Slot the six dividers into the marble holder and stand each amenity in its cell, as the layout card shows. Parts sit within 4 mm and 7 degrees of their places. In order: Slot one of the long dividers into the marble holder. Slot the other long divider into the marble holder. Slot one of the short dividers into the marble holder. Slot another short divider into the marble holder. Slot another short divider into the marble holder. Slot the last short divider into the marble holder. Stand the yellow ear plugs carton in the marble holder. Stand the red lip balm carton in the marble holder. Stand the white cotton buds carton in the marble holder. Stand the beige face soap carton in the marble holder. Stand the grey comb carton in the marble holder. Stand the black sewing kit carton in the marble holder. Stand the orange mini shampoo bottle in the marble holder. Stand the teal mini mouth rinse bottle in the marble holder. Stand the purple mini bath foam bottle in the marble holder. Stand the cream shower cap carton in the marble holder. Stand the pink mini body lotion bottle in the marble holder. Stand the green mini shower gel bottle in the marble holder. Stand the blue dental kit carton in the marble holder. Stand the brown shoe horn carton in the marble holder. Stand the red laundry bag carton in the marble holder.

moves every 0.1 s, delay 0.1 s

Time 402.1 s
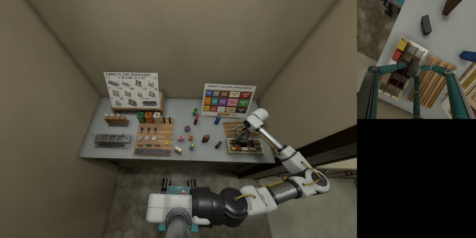C560 R616740354500600499504501600039t500463700i517510700m482511699e640660266

Rt500502500
Rt500501500
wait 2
R497487499m500499500
R491475498500498500500
R475465494500490500500
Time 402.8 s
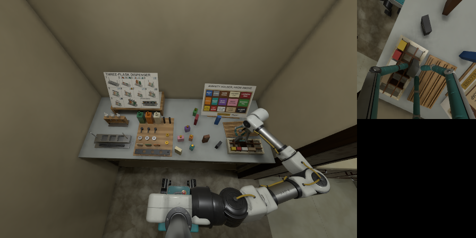C560 R616740354500600499504501600037t500466700i517510700m482510700e640660266

R456464490501480500500
R438473487501467500500
R428487485501457500500
R427509485500452500500e493508521
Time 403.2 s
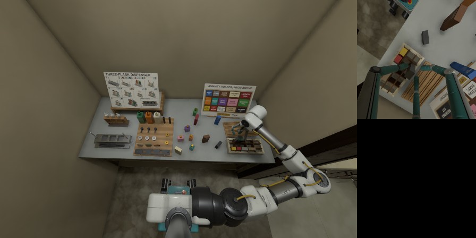C560 R604729352500600500485500599037t500466700i517510700m482510700e640659267

R432528486500453500500
R448546489500464500500
R464556491500476500500
R481552494500488500500
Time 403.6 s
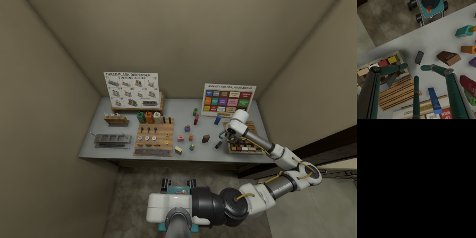C560 R582736347501600500438500578037t500466700i517510700m482510700e638663275

R490541496
R496524498
hold
hold
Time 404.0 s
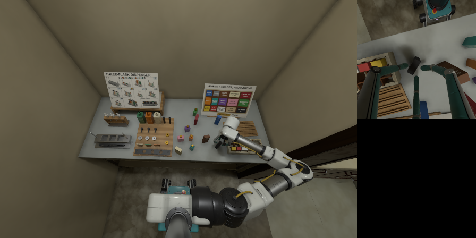C560 R578751346501600500430501571037t500466700i517510700m482510700e636669277

hold
hold
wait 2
R500506500
R500513500500501501500
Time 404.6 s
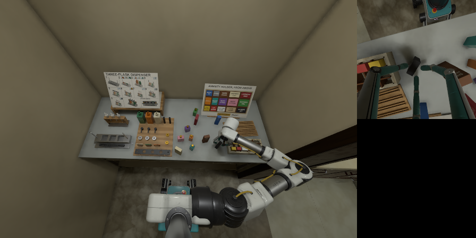C560 R578752346501600500430500571037t500466700i517510700m482510700e636669277

R500516500
R500514500
hold
R499503499
